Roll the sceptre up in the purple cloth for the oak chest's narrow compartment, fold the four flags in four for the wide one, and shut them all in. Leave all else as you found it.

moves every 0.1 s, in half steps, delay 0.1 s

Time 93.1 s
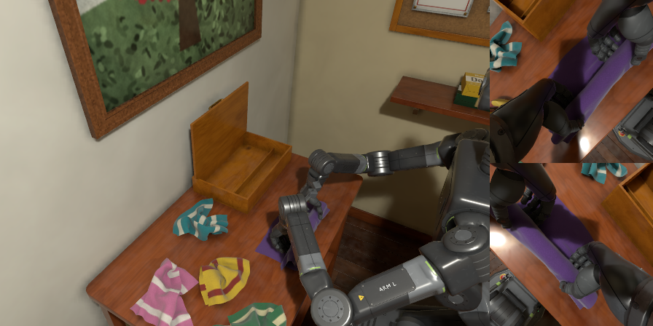C538 R562738471543587475414548517036t518518625i521572625m503567626r487564622l472564609e629710513 L543738438543587475558452434036t519484625i521430626m504435626r487439622l472439609e554697357

L500502504
hold
L502496500500500500500
R502498498
hold
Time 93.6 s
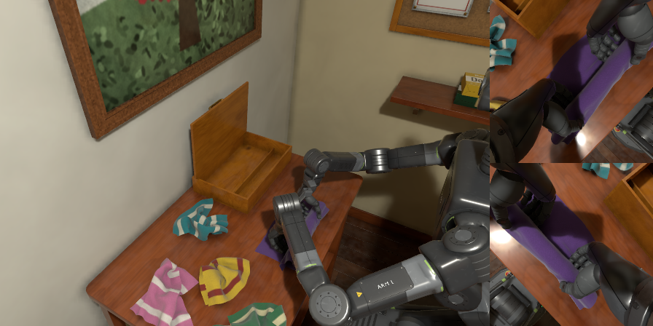C538 R561738471546585473415551516036t518518625i521572625m503567626r487564622l472564609e627707514 L542738438546585473555449434036t519484625i521430626m504435626r487440622l472439609e554697360

hold
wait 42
Ri500489498
Rt499520496i500491498m501493497r500500499l500502500 Lt498478496i500511497m500506497r500499499l500497500
Rt498510498i500497499m501500498r500506500l500507500 Lt497487498i500503498m500498498r500492500l500490500
Rt497502500i501502500m501506499r500510500l500511500 Lt496496499i500497499m500492499r501488499l500487500
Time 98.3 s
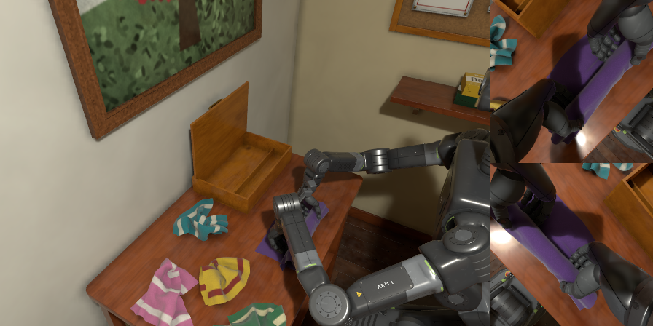C538 R561738471546585473415551516036t518518625i520572625m503567626r487564622l472565609e628708514 L542738438546585473556449434036t519484625i520430626m504434626r487439622l472438609e554697360

R502498500t497500500i501502500m501507499r500510500l500511500 Lt496498499i501496499m501492499r501487500l500487500
Rt497500500i501501500m500507499 Lt497499500m501493500
Rm500503500 L502498500t498499500m500497500r500496500
hold
hold
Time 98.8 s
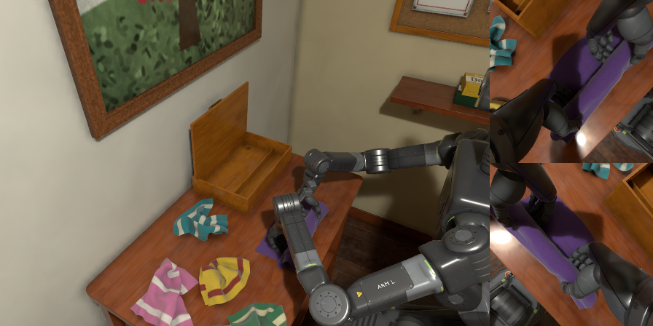C538 R561738471546585473415551515042t515518624i521575625m504575625r487575622l472577609e627708514 L542738439546585473555449434042t515482624i521424625m504425625r488425622l472423609e554697360

Rt499501500
hold
hold
Li500502500
Rt500502499i499499500
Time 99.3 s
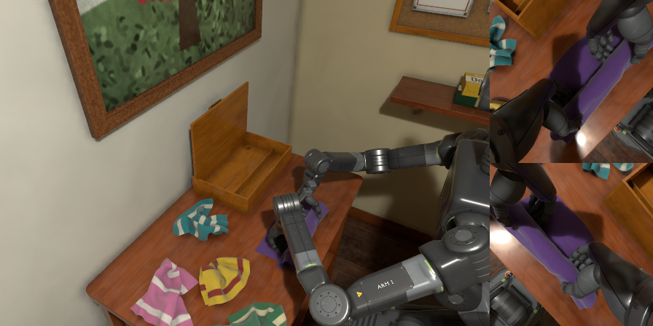C538 R561738471546585473415551515042t514518625i521575625m504575625r487575622l472577609e628708514 L542738439546585473555449434041t515481624i521424625m504425625r488425622l472423609e554697360

R504498502
Ri499498500 Li500502500
Lt500498500
Rt500501500i500498500 Li500503500
hold
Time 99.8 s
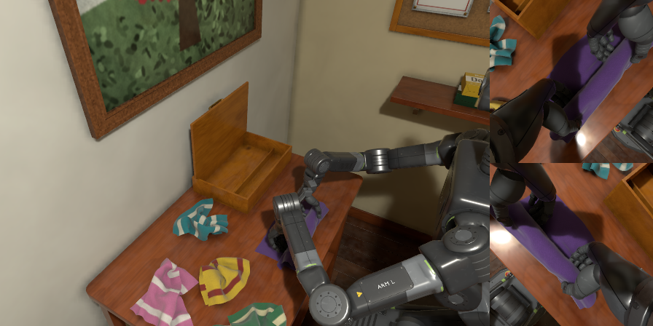C538 R561738471546585473415551515041t515519624i520575625m504575625r487575622l472577609e628708514 L542738439546585473555449434041t515481624i521424625m504425625r488425622l472423609e554697360

hold
R504498500502500504500t500496500i501503500m500505500r500505500l501505500 L502496500502500504500t500503500i500499500m500495500r500496500l500495500
R504496500505500508500t500491501i501508500m500511500r500509500l501509500 L504496500505500510500t500509500i500493500m501489500r500491500l500491500
R506496498509500515500t500489501i501510500 L506496498509500515500t500510500i500491500m500491500
R506496498511500519500t500494500i500506500m500509500l500504500 L506496496511500517500t500507500m500493500
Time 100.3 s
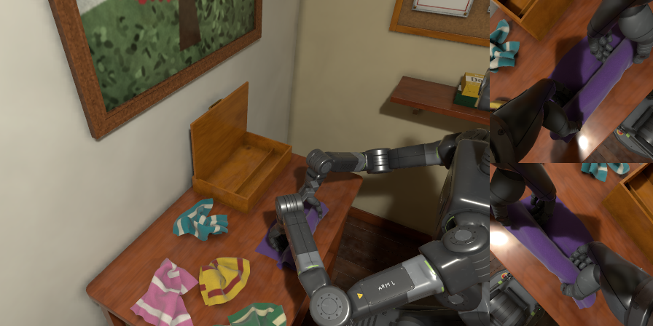C538 R561738471542587475413547517051t515514624i521580626m504580625r487581622l473584609e628708515 L542738439542587475558453433050t515486624i521421626m504420625r488419622l472417610e554697359

R506498496511500519500m500506500 L506496496511500519500t500502500i500497500m500495501
R506496496511500519500 L508496498511500521500m500498500
R506496498511500521500m500500501 L506496498511500521500m500501500
R508498498511500521500m500497500 L508498498513500521500
R506498498511500521500 L506498498513500521500
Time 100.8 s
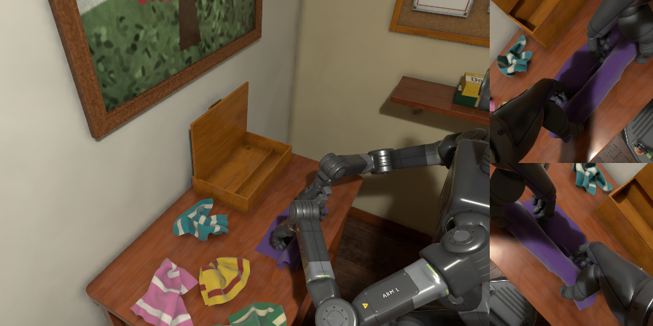C538 R562738471526595485406529521060t515510624i521584626m504587626r487584622l473586609e633710517 L543738438525595484564471429059t515490624i521416626m504415625r488416622l472414609e556698352

R506498496513500521500 L506498498511500519500m500501500
R506498496513500519500m500499500 L506498496511500519500
R506498498511500519500 L508498496511500521500e512500473
R506500498511500521500 L508498496511500521500
R508500498511500521500 L508498498513500521500
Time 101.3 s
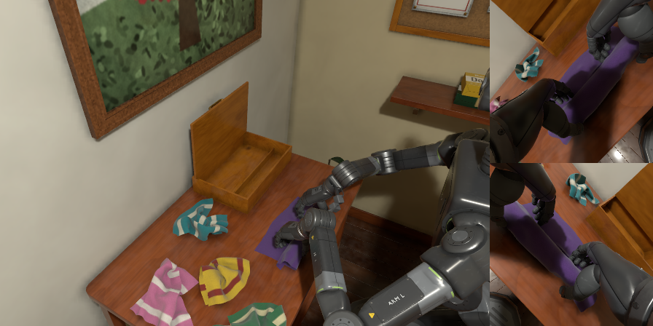C538 R562738471508600495403509523059t515510624i521584626m504584625r487584622l473586609e637712519 L543738438507600495568491427059t515490624i521416626m504416625r488416622l472414609e560699345

R508500496511500521500 L506500498513500519500
R506498498513500521500 L506500498511500519500
R506500496513500519500 L506500496511500521500
R508500496511500519500 L508500498511500521500
R506500498509500517500 L506500498509500517500
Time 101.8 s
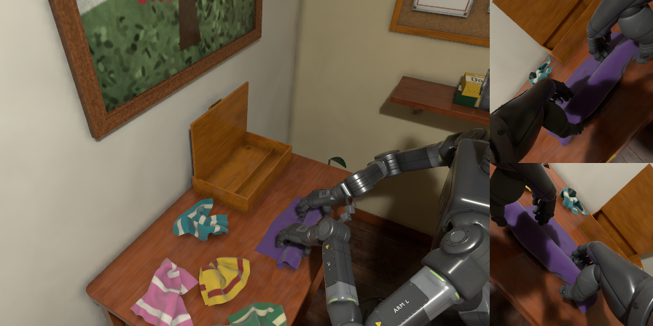C538 R563739470490599506403488523059t515510624i521584626m504584625r487584622l473586609e642715520 L544738438489599506568512427059t515490624i521416626m504416625r488416622l472414609e564701339

R506500500507500512500e508500506 L504500498507500512500
hold
R502498500 L502498500
hold
hold
R498498502 L500498502
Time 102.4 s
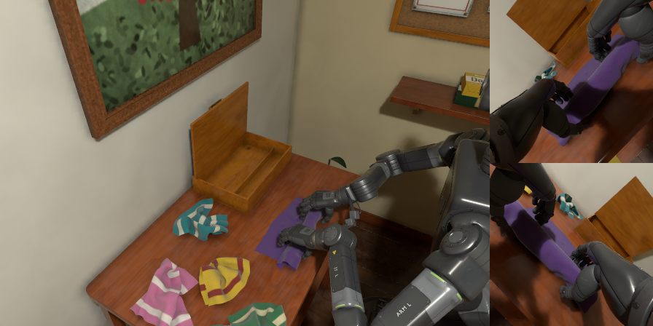C538 R563739470482598510404481522059t515510624i521584626m504584625r487584622l473586609e643715520 L544739437482598510567519428059t515490624i521416626m504416625r488416622l472414609e566703336

R496498504 L496498504
R494498506 L492498507
R492498507 L490498507
R489498509 L490498507
R490498507 L490498507
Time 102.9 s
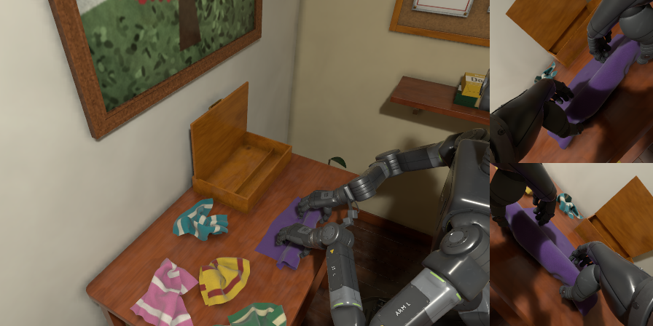C538 R562739471483598510404481522059t515510624i521584626m504584625r487584622l473586609e643715520 L542739438482598510567519428059t515490624i521416626m504416625r488416622l472414609e566703337

R492498507 L490498507500502500500
R492498507 L492498507
R492498507500502500500 L491498509
R490498507t500501500 L489498509
R490498507 L490498507t501499500
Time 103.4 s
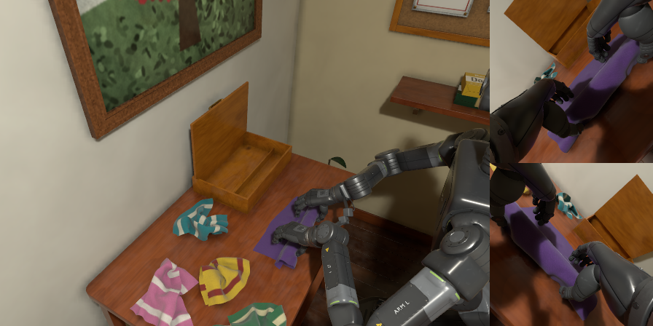C538 R559739473483598510404481522059t515509624i521584626m504584625r487584622l473586609e642714521 L539739440482598510566519427059t515490624i521416626m504416625r488416622l472414609e565703339

R492498507 L490498507
R492498507 L490498507
R492498507t501502501 L490498507
R492498505500502502500 L492498505
R494498504 L496498504500502502500t500499500
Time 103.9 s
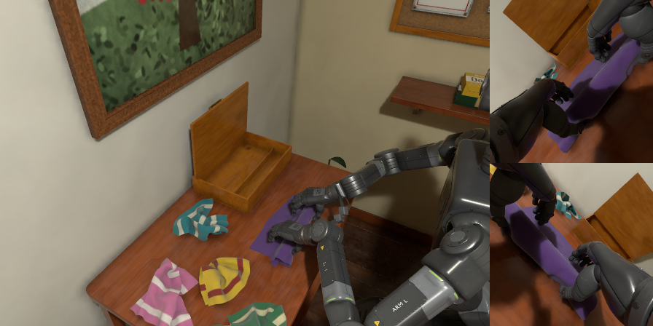C538 R556739475483598510405481523059t515510624i521584626m504584625r487584622l473586609e641714521 L536739442482598510566519427059t515490624i521416626m504416625r488416622l472414609e564703341

L500496502
hold
Lt499499500
Rt500501499 L502498502t499500500
Ri500498500m500497500r500497500l500498500 Lt500497500i500503500m500503500r500503500l500502500
R504498500502500504500t500502500m500499500r500495500l500494500 L502498500504500502500t500495500i500502500m500501500r500505500l500505500
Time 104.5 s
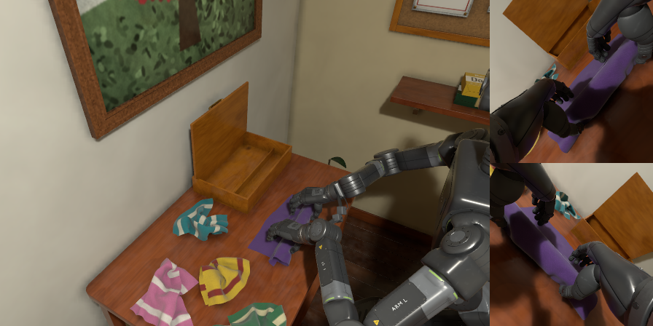C538 R555739475482598510405480524058t516511625i521584626m504584625r487584622l473586609e641714520 L535739443482598510565520427058t515490624i521416626m504416625r488416622l472414609e564703341

R506496498505500508500t500515498i500491499m500495499r500494500l500494500 L504496498506500506500t501484498i500508499m500504499r500505500
R510496497509502513500t500503500i500499500m500499500r500498500l500498500 L508496496507502512500t500498500i500501500m500501500r500502500l500502500
R512496495509502517500t500514498i500493499m500495499r500496500l500497500 L508496496509502517500t501488498i500507499m500505499r500505500l500504500e513504481
R512498495511502519500t499494501i500502501m500500501r500502500l500503500 L510496497511502519500t499507501i500498501m500500501r500498500l500498500
R510496497511502519500i500501500 L510496497513502519500i500498500r500498500
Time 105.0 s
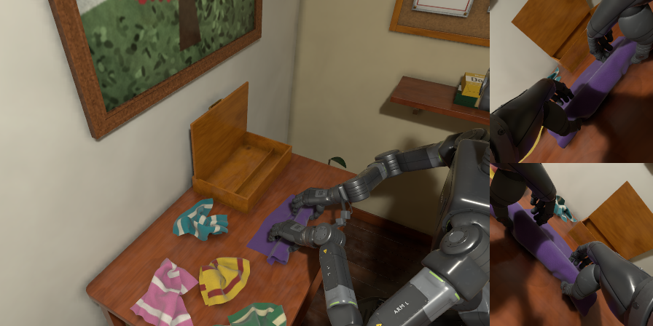C538 R556738475474595516407471523046t516518624i521579625m504580625r487578622l473580610e643715520 L536738442474596515563528427046t515482624i521421625m504420625r488421622l472420609e566704338

R512498495511502517500t499492501 L510498497513504519500t499508501
R510498495511502517500i500501500m500501500r500502500e508508498 L508498496511502519500t500503500
R508498496509502515500t500499500 L506498498507502514500
R506496498507502510500 L504496500505502510500
L502496500
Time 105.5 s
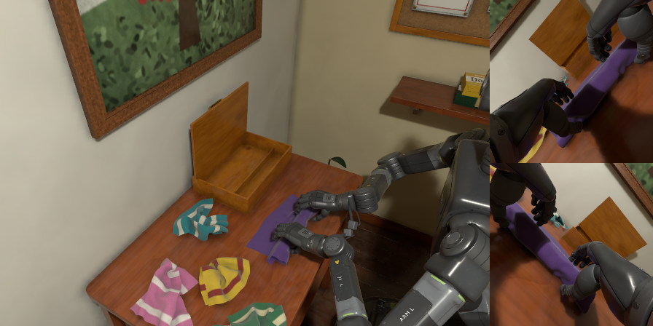C538 R558737474460588525413455521053t514513625i521580626m504580625r487581622l472583610e646718519 L537738442460588525555545430052t515487625i521419625m504420626r488420622l472417609e571707333

L502498500502500502500
R502498500500500502500
hold
R502500502500500500500
hold
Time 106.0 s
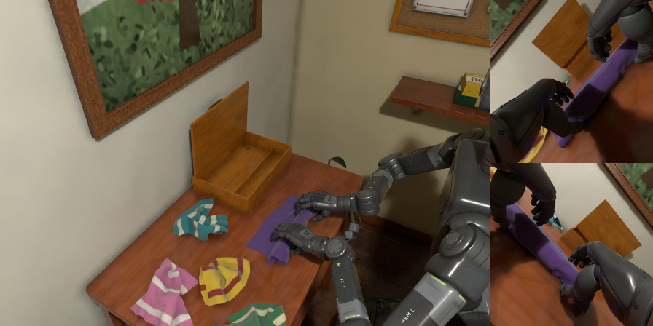C538 R558737473458587527415452521052t514513625i521580626m504580625r487581622l472583610e646719519 L537737442458587527554547430052t515487624i521419625m504420626r488420622l472417609e572708333

hold
hold
R500498502 L500498502
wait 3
Rt501505500i500495500m500495500r500495500l500496500 Lt500495500i500505500m500506500r500505500l500504500
hold
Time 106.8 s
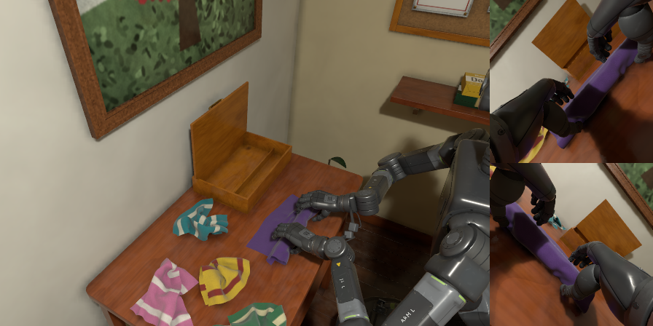C538 R558737474458587527415452521052t514513625i521580626m504580625r487581622l472583610e646718519 L537737442458587527554547430052t515487624i521419625m504420626r488420622l472417609e572708333

Rt500505500i500495500m500495500r500495500 Lt500495500i500505500r500505500l500504500
Rt500505500i500494500m500495500r500495500l500497500 Lt500496500i500505500m500506500r500505500l500504500
Rt500504500m500495500r500495500l500496500 Lt500496500i500505500m500506500r500505500l500504500
Rt500505500i500494500m500495500r500495500 Lt500496500i500505500m500506500r500505500l501504500
Rt500505500i500493500m500495500r500495500l500496500 Lt500496500i500505500m500506500r500505500l501505500
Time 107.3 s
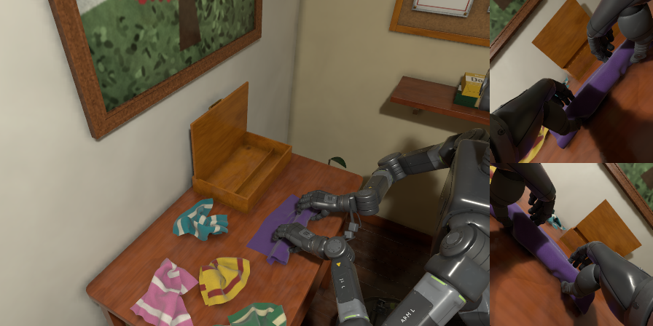C538 R558737474458587527415452521039t515520625i521574626m504573625r487573622l472577610e646718519 L537737442458587527554547430038t515481625i521426625m504429626r488427622l472424609e572708333

Rt500506500m500495500r500495500l500496500 Lt500495500i500506500m500506500r500505500l500505500
Rt500507499i500497499m500495500r500495500l500496500 Lt500494500m500506500r500505500l500504500
Rt500502499m500494500r500495500l500496500 Lt500498500i500507500m500507499r500505500l500505500
Rm500496499r500495500l500495500 Lt500496499i500503499m500503498r500505500l500506500
Rt500511498i500491499r500497500l500493500 Lt500488497i500508498m500506497r500504500l500507500
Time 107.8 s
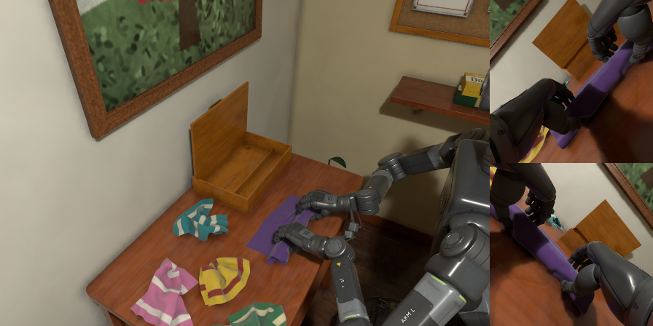C538 R558737474458587527415452521036t515521625i521574626m504569626r487566622l472571610e646718519 L537737442458587527554548430036t515481625i521428626m504433627r488435622l472430609e572708333

Rt501519496i499488498m500495497 Lt501479495i499511497m500507497r500503500
Rt501525494i499485497m500493497 Lt501474494i499514497m500509497
hold
hold
hold
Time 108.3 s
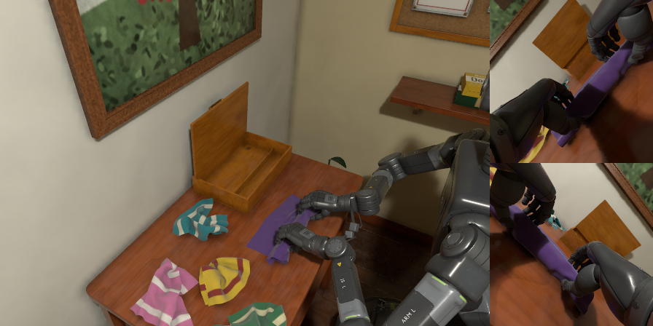C538 R558737474458587527415452521033t516523625i521573626m504568625r487563622l472564610e646718519 L537737442458587527554548430032t517478624i520429626m503433626r488439622l472437609e572708333

hold
R498504504496500494500 L496502502496500496500
R496502506493500490500 L494502504493500490500
R494502508489500483500 L492500505489500483500
R491500509487500477500 L490500507485500479500
R489502509486498475500 L490500507484500475500
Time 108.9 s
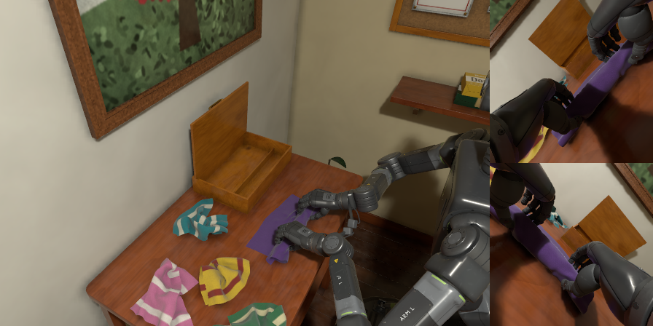C538 R558737474464590523412459524032t516523625i520573626m504568625r487563622l472564610e645718519 L537736442464590523557541429031t517477625i520429626m503433626r488439622l472437609e569706334

R489502509484498475500 L490502507482500475500
R489502509484500473500e478480505 L490502507482502475500
R490504507486500473500 L490502507484502475500
R492504507486500475500 L490504507484500475500
R492504507484500475500 L492504505484500475500e474480532
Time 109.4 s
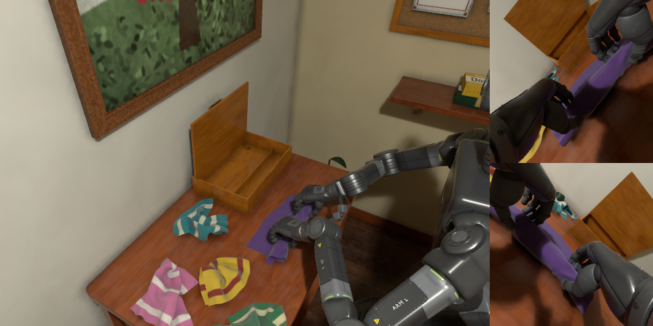C538 R556736475485598510405483527032t516523625i520573626m504568625r487563622l472564610e639713520 L535736443484598510563518424031t517477625i520429626m503433626r488439622l472437609e562701342

R492506507484498475500 L492504505484500475500
R492506507484498475500t500516496i500488498m501495499 L492504505484500475500t499483496i500511498m501508498
R494506508484500475500t499510498i500491499m501497499 L492506505482502475500t499488497i500508498m501507498
R494508506484500475500t499509498i500492499 L492506505482502473500t499492499i501506499m501506499
R494508506486498475500 L494508506484500473500
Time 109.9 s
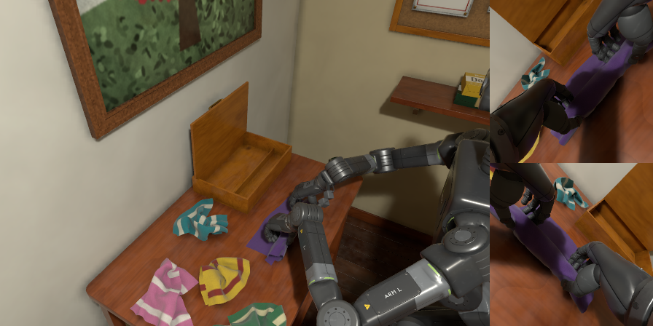C538 R554736476506600495404507528032t517523625i520573626m504568625r487563622l472564610e634710519 L533736445506600495564493424030t517477624i520429626m504433626r488439622l472437609e556696351

R494508506486498473500 L494508504484500475500
R494508506484500473500 L496508504484500475500i500506499
R496508504484500475500 L496508504484502475500t498490498r500501500
R496508504484500475500 L496510504484502475500l500501500
R496508504484498475500 L496508504483500477500
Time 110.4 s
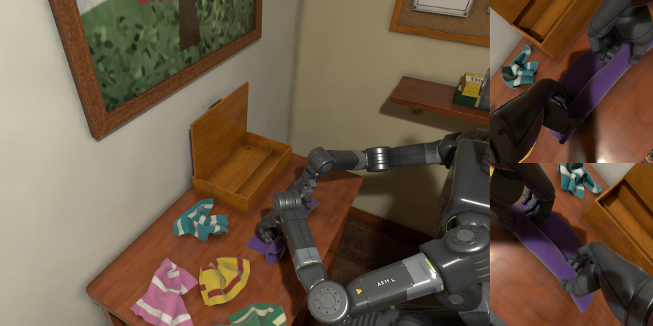C538 R552736477528594481409532525033t517522625i520572626m504567625r487563622l472564610e628706516 L531736446528594481560468427031t518478625i521430626m504435626r488439622l472437609e552694361

R496508504483498477500e476474497 L496508504483500477500
R496508504485500477500e478466501 L496508504483500477500
R498508506487500481500e480474497 L496508504487502479500
R500506504491500485500 L498508502491502485500
R502506502
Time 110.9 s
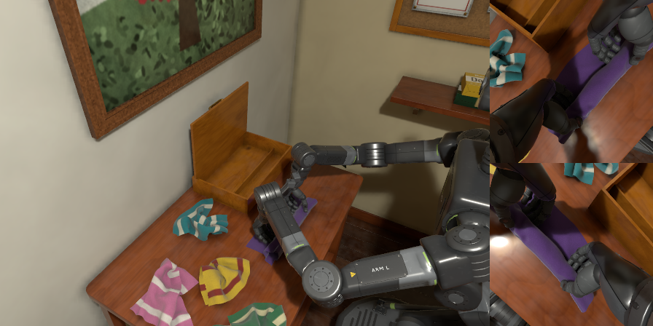C538 R551737478547583469418553519033t517521625i520572626m504567625r487563622l472564610e622700514 L530737447546583469551447432031t518479625i521431626m504436626r488440622l472438609e550691373

L504504498498500498500
hold
R504504500
Rm500499500l500501500 Lm500503499
Rt498507499i500498499m500502500r500504500l500505500 Lt498493499i500501500m500498500r500495500l500495500
R504502500t498498500i501504500m500509501r500511500l500512500 Lt497501500i500494500m500490500r500490500l500488501
Rt498493500i501509500m500513501r500513500l499516500 L504502498t497507500i500489500m500485500r500484500l500482500
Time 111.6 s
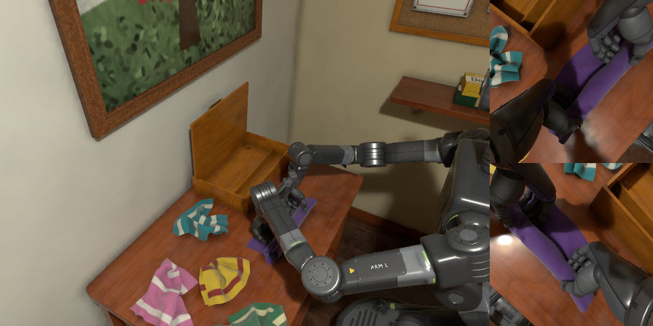C538 R550737478549581468419556518033t517521625i520571626m504567625r487563622l472566610e620699513 L530737447549581468549444434031t518480625i521431625m504436626r488439622l472437609e550691375

R504500500502498502500t498492500i500509500r500511500l501513499 L502500498502500502500t497507500i500489500m500486500r500488500l500485499
Rt499493500i500506500r500509500l501508499 Lt499507500r500488500l500490499
Rt500497500 Lt500503500
R502496500l500501500 L504496500
Rm500502500 Lt500499500
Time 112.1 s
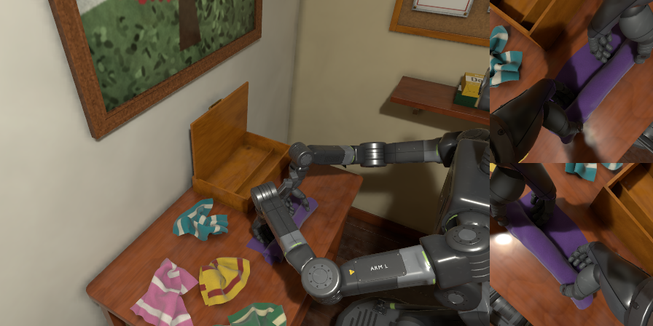C538 R551737478549582469419555518052t515513625i521580626m504579626r487580622l473583609e621699514 L530737447548581468549444433052t515487625i521420626m504420626r488420622l472418609e550691374

Rm500501500
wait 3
R504498498
R504498496 L502496498
hold
hold
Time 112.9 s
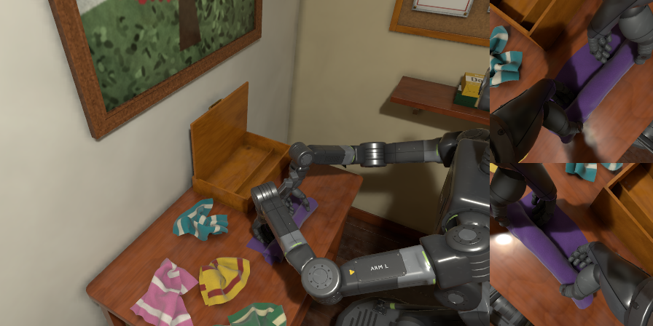C538 R551737478549582469419555518053t515513625i521581626m504581626r487581622l473583609e621699514 L530737446548581468549444433052t515487625i521419626m504420626r488419622l472417609e550691374

hold
R504496500504502506500 L504496500504500508500
R504492498507502512500 L506494498507500514500
R506488496513500521500 L506490496513500521500
R508486496516500527500 L508488496516500525500
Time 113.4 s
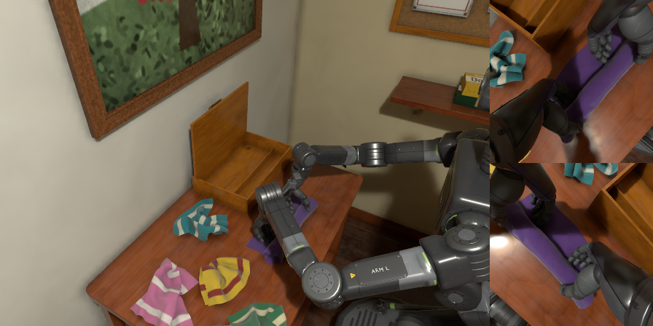C538 R551736478543585472416550521053t515513625i521581626m504581626r487581622l473583609e622700515 L530736446543586471553451431052t515487625i521419626m504420626r488419622l472417609e550691371

R510488497518500529500 L508486495518500527500
R508488496518500527500 L508488495520500527500
R508490496518500527500 L508490496518500529500
R508494496518500529500 L508494496518500529500
R508498495518500529500 L510496497518500527500e513506455
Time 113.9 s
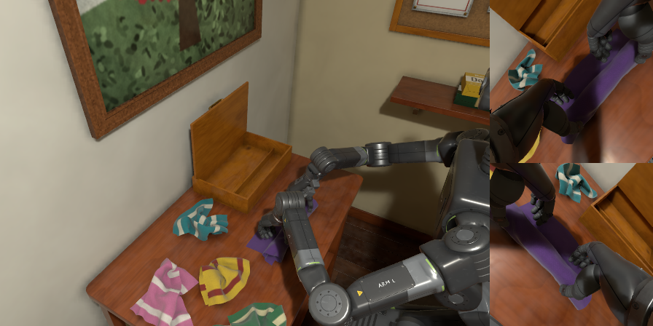C538 R552734477519597487406522527053t515513625i521581626m504581626r487581622l473583609e628703519 L531734446518597487562478425052t515487625i521419626m504420626r488419622l472417609e553694359

R510498495518500529500 L510498495518500527500
R510498495518500527500 L508498495518500529500
R510500497520500527500 L508500495518500529500
R508500496520500529500e517510509 L510500497518500529500
R508502496518500529500 L510502497518500527500
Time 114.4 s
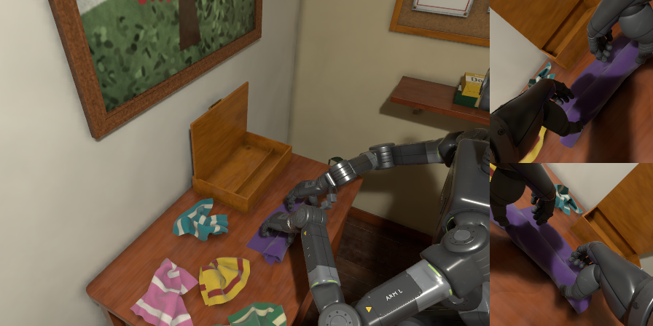C538 R553734477493600505404492528053t515513625i521581626m504581626r487581622l473583609e634707521 L532734445493600504564508424052t515487625i521419626m504420626r488419622l472417609e557696347

R508506496518500529500 L510506497520500527500
R508508495518500527500 L508508496520500529500
R510512495518500527500 L508510496518500529500
R508510496518500527500 L508510496518500529500
R506508498515500523500 L506508496515500523500
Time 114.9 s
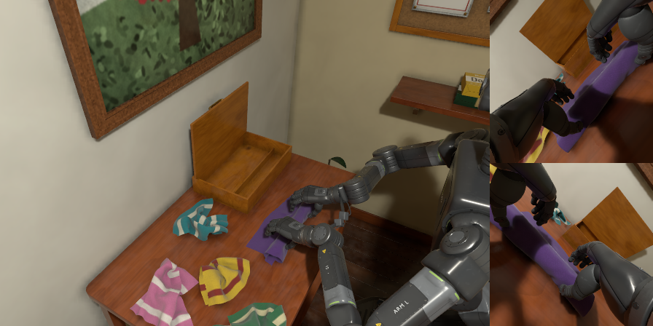C538 R553736476468592521410463524053t515513625i521581626m504581626r487581622l473583609e640711522 L533736445467592520558537428052t515487625i521419626m504420626r488419622l472417609e565703339

R506506498511500517500 L506506498511500517500
R504504498505498510500 L504502500505500510500
hold
R500498502500500500500
hold
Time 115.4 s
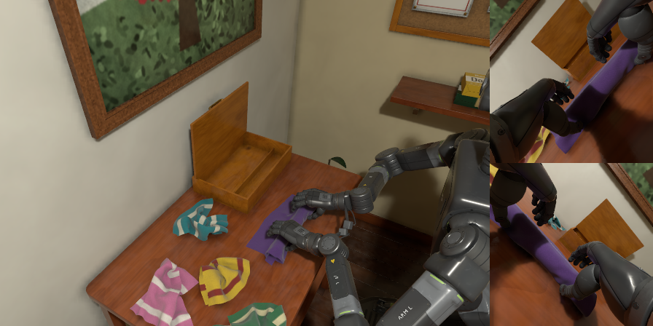C538 R554737476458587527415452521053t515513625i521581626m504581626r487581622l473583609e643714521 L533737445458587526554548430052t515487625i521419626m504420626r488419622l472417609e570708335

hold
Rt500503500i500497500m500496500r500496500l500496500 Lt500496500i500503500m500504500r500503500l500503500
Rt500505500i500495500m500494500r500495500l500494500 Lt500495500i500505500m500505500r500505500l500505500
Ri500495500r500495500 Li500505500m500505500r500505500
Rt500505500i500494500m500494500r500495500l500494500 Lt500495500i500505500m500506500r500505500l500505500
Rt500505500i500494500m500494500r500495500l500494500 Lt500495500i500506500m500506500r500506500l501505500
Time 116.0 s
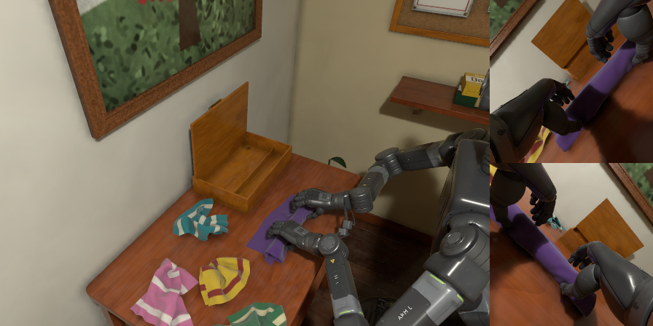C538 R554737476459587527414453521045t515516625i521576626m504575626r487576622l472578609e643714521 L533737445458587526554547430044t515483625i521423626m504424626r488423622l472421609e570708336

Ri500494500m500494500r500494500 Lt500495500i500506500m500506500r500506500l501505500
Rt500506500i500494500m500494500r500494500l500495500 Lt500494500i500506500m500506500r500506500l500505500
Ri500493499m500494499r500494500l500495500 Lt500493499i500507499m500506499r500506500l500505500
Rt500508499i500497499m500494499r500494500l500495500 L500500500t500495499i500508499m500506499r500506500l500505500
Rt499503499m500494499r500494500l500495500 Lt500497499i500508499m500506499r500506500l500505500
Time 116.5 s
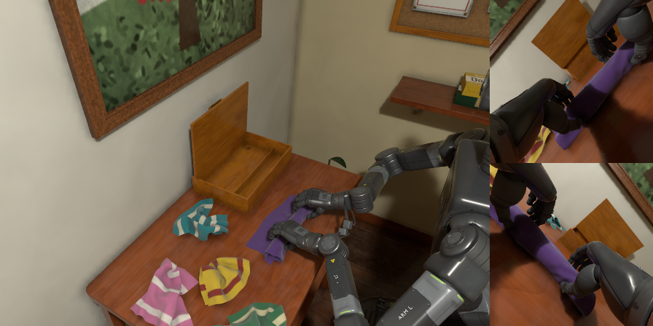C538 R554737476458587527414453521038t516517625i521573626m504568626r487568622l472570609e643714521 L533737445458587526554548430036t515481625i521427626m504432626r488432622l472429609e570708336

R502502502r500494500l500495500 Li500502499r500506500l500505500
Rt500510498i500495499m500498499r500498500l500498500 Lm500506499r500506500l500505500
Rt500518497i500492499m500496498 Lt499497499m500503499r500506500l500505500
Rt499503500i500497500m500498499r500497500l500498500 Lt500489498i500507499r500500499l500502500
Rt500508499i500496499m500496499r500501500l500501500 Lt500481496i500510498m500505498r500499499
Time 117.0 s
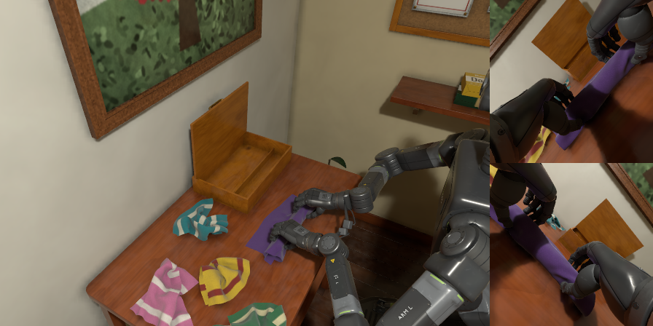C538 R554737476458587527415452521036t516519625i521572626m504567626r487562622l472564609e643714521 L533737445458587527554548430035t516482625i521429625m504435626r488440622l472437609e570708336

Rt500511498i500494499m500495499l501500500 Lt501476495i499513498m500506498
Rt500513498i500493499m500495499
Rt500514498
Rt500515497i499492498m500494498 Lt501478494i500514496m501508497r500501500l500501500
Rt500516497i499491498m500493498r500499500
Rt500517497i500490498m500492498
